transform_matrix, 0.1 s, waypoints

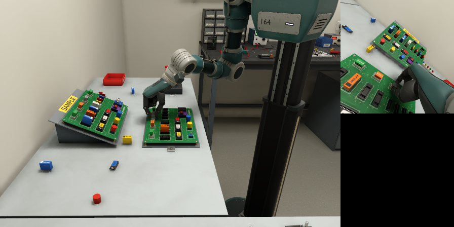R 360 -267 38, 1 0 -100, 76 -65 1, 0, tips 15 40 123, 16 59 124, 7 44 64, -10 43 57, -22 41 52. Base. Camera 876 420 456, -59 -68 -44, -76 65 1
matrix: 0.648 0.762 0.009 0.360 0.762 -0.648 -0.004 -0.267 0.003 0.010 -1.000 0.038; gripper: 0.000; thumb: 0.015 0.040 0.123; index: 0.016 0.059 0.124; middle: 0.007 0.044 0.064; ring: -0.010 0.043 0.057; little: -0.022 0.041 0.052
base: 0.000 0.000 0.000

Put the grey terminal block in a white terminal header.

matrix: 0.648 0.762 -0.003 0.358 0.762 -0.648 -0.001 -0.267 -0.003 -0.001 -1.000 0.023; thumb: 0.023 0.083 0.094; index: 0.026 0.016 0.095; middle: 0.007 0.045 0.063; ring: -0.010 0.043 0.056; little: -0.021 0.041 0.052
base: 0.000 0.000 -0.001
